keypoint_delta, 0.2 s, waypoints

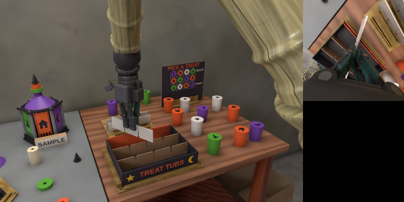R -75 386 694, 1 100 -3, 59 2 81, 2. Base. Camera 1302, -1 40 92, 100 1 0

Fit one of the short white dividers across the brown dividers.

R501499480502501505501501494 B500500500
